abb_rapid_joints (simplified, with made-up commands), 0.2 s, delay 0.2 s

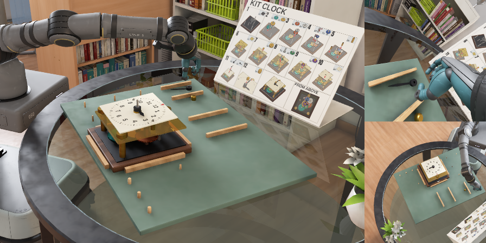R joints 9 66 54 43 -17 65 -58, 614 204 52, -1 0 -100, 26 96 0, 18, tips 14 18 90, 14 61 92, 5 37 62. Torso joints 229. Base. Camera 1010 -1084 649, -27 83 -49, 95 33 3
MoveAbsJ [8.7,66.1,54.1,42.6,-16.9,64.6,-58.0], v10, fine, tool0;
g_MoveTo 17.9;
Set_thumb [13.7,18.1,90.4];
Set_index [13.9,60.6,91.6];
Set_middle [5.4,36.7,62.0];
Set_torso [229.0];
Set_base [0.0,0.0,0.0];

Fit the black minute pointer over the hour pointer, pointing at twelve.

MoveAbsJ [8.6,67.4,54.7,42.0,-17.0,64.9,-61.5], v30, fine, tool0;
g_MoveTo 18.4;
Set_index [13.8,60.6,91.5];
Set_middle [5.4,36.7,61.9];
